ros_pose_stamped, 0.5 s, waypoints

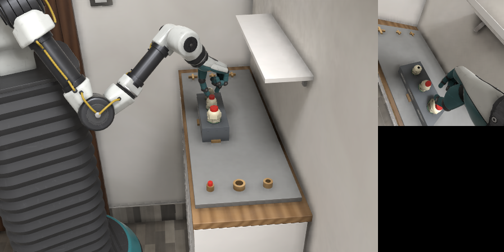R 500 -300 150, 1 -1 -100, 99 13 1, 10, tips 16 30 123, 16 65 124, 6 44 73, -10 40 65, -21 39 59. Base. Camera -85 -1355 796, 36 76 -54, 89 -45 -3
pose: {position: {x: 0.4998, y: -0.2996, z: 0.1499}, orientation: {x: 0.660, y: 0.751, z: -0.002, w: 0.007}}
gripper: {position: 0.0095}
thumb: {thumb_x: 0.0156, thumb_y: 0.0295, thumb_z: 0.1234}
index: {index_x: 0.0159, index_y: 0.0645, index_z: 0.1245}
middle: {middle_x: 0.0062, middle_y: 0.0436, middle_z: 0.0732}
ring: {ring_x: -0.0099, ring_y: 0.0401, ring_z: 0.0652}
little: {little_x: -0.0214, little_y: 0.0395, little_z: 0.0589}
base: {forward: 0.0000, left: 0.0000, turn_left: 0.000}

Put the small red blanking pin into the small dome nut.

pose: {position: {x: 0.4005, y: -0.4684, z: 0.1316}, orientation: {x: 0.395, y: 0.919, z: -0.002, w: 0.004}}
gripper: {position: 0.0125}
thumb: {thumb_x: 0.0144, thumb_y: 0.0272, thumb_z: 0.1239}
index: {index_x: 0.0147, index_y: 0.0663, index_z: 0.1250}
middle: {middle_x: 0.0062, middle_y: 0.0436, middle_z: 0.0744}
ring: {ring_x: -0.0102, ring_y: 0.0401, ring_z: 0.0663}
little: {little_x: -0.0212, little_y: 0.0393, little_z: 0.0592}
base: {forward: -0.0001, left: 0.0000, turn_left: 0.000}
